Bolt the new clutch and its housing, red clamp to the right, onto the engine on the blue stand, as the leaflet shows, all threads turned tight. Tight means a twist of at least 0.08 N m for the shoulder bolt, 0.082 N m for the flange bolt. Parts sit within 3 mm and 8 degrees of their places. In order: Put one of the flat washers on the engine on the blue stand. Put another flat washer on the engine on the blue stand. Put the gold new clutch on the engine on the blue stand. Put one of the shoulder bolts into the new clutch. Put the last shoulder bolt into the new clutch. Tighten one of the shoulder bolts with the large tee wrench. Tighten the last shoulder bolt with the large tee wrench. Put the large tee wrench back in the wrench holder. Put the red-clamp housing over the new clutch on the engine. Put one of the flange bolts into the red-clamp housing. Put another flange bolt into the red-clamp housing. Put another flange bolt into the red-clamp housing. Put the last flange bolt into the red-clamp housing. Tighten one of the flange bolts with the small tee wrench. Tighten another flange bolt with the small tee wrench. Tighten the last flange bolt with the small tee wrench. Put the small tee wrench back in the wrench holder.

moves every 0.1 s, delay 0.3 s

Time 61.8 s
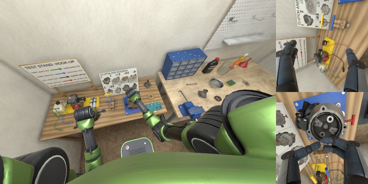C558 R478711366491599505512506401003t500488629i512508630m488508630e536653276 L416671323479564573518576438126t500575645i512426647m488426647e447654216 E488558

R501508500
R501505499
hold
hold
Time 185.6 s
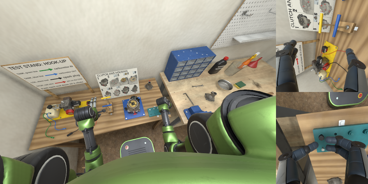C558 R563724337500600501402500479016t500483630i512516630m488515631e550655248 L416671323479564573518576438126t500575645i512426647m488426647e447654216 E488558

hold
R500500499
hold
hold
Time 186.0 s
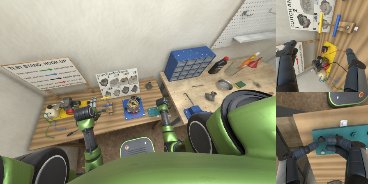C558 R563727337500600501402500479016t500483630i512516630m488515631e550655248 L416671323479564573518576438126t500575645i512426647m488426647e447654216 E488558

Rt500505500i500495500m500495500
hold
Rt500505500i500495500m500495500
Rt500505500i500495500m500495500
Rt500505500i500495500m500495500
Rt500500499i500500499m500495500
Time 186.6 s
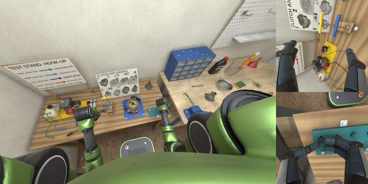C558 R563727337500600501402500479008t500487630i512512630m488512631e550655248 L416671323479564573518576438126t500575645i512426647m488426647e447654216 E488558

Rt500501499i500498499m500500499
Rt500502498i500497498m500500499
Ri500498499
hold
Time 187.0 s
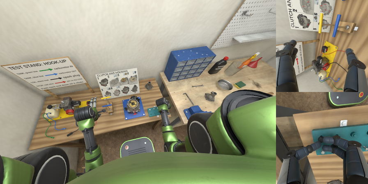C558 R563727337500600501402500479003t500489630i512511631m488506631e550655248 L416671323479564573518576438126t500575645i512426647m488426647e447654216 E488558

hold
hold
R500499499
R500497499
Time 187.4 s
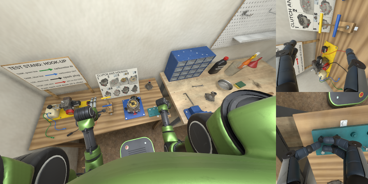C558 R563727337500600501402500479003t500489629i512511631m488507630e550655248 L416671323479564573518576438126t500575645i512426647m488426647e447654216 E488558

R500494499
R500490499
R500485499
R500482499
R500483499
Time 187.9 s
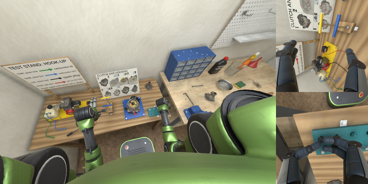C558 R563726337500600501402500479003t500489629i512511631m488507630e550655248 L416671323479564573518576438126t500575645i512426647m488426647e447654216 E488558

R500486499
hold
hold
hold
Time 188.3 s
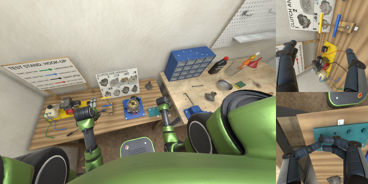C558 R563721337500600501402500479003t500489629i512511631m488507630e550655247 L416671323479564573518576438126t500575645i512426647m488426647e447654216 E488558

hold
R494495500500498500500
R487491500500496500500
R473482501500492500500
R461476502500488500500
